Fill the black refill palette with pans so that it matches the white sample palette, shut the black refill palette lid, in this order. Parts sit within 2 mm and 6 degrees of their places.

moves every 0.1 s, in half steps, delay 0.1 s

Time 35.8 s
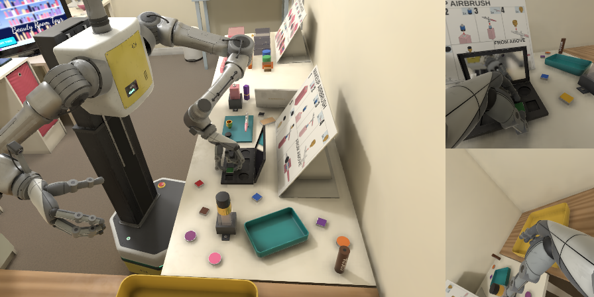C539 R413623365591530528524517404104t509490633i525612635m507613635r489613631e292638417 L483690451500586448400504506014t517469621i518426624m507452573r489456564e502619546

L498488501t499506502
L497472502499506498500t499508502i500498500m500500502r500501503
L493452500499516498500t500503501m500501505r500501505
L484444496500526500500t500500499m500501505r500501505
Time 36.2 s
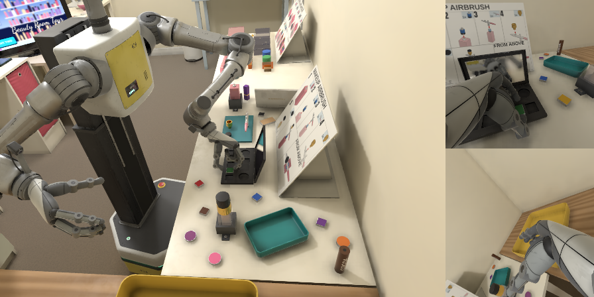C539 R413623365591530528524517404104t509490633i525612635m507613635r489613631e292638417 L483687450499586448401504509022t515476623i518425624m507452574r489456566e503617546

L471446489501534502500t501497499m500500504r500500504
L457456481501538502500m500500503
L448470477501538502500r500500502
L442484476501538502500
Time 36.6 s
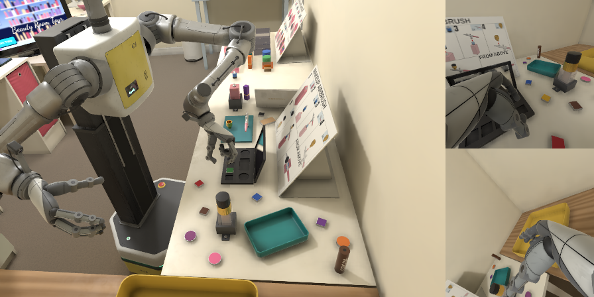C539 R413623365591530528524517404104t509490633i525612635m507613635r489613631e292638417 L475677447486586451406504533020t516474622i518424624m507453580r489457570e505606547

L441494474501538502500
L441504474501538502500
L441512474501538502500
L449524479501536502500
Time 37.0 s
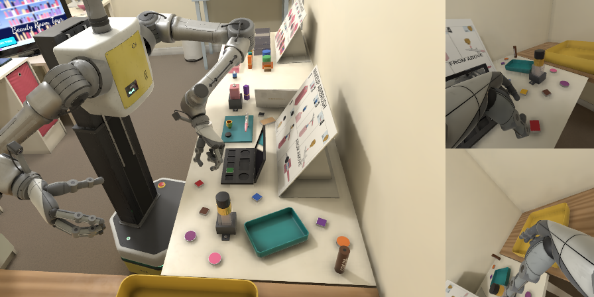C539 R413623365591530528524517404104t509490633i525612635m507613635r489613631e292638417 L462677441473587458418503558020t516474622i518424624m507453580r489457571e504602543

L463536484501532502500
L479540491501524502500
L492534498
L497522502
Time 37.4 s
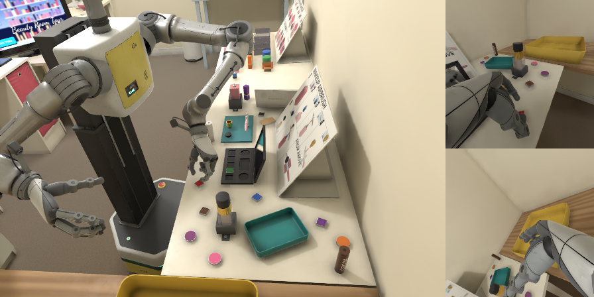C539 R413623365591530528524517404104t509490633i525612635m507613635r489613631e292638417 L455684438464587465432501573020t516474622i518424624m507453580r489457571e502603538

hold
hold
hold
hold
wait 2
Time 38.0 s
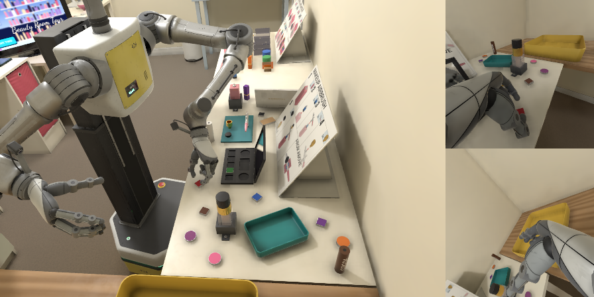C539 R413623365591530528524517404104t509490633i525612635m507613635r489613631e292638417 L455686438464587465432501573020t516474622i518424624m507453580r489457571e502606538

L499506503
L499512503500502500500
L501518502
L501520502
L499518503
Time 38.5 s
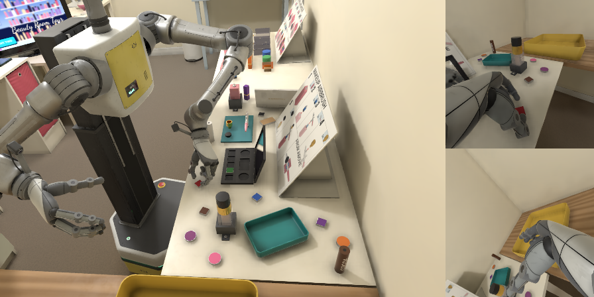C539 R413623365591530528524517404104t509490633i525612635m507613635r489613631e292638417 L455689438464587466432501574020t516474622i518424624m507453580r489457571e502607538

L498512504
L499504503
hold
Lt500498500i500502500
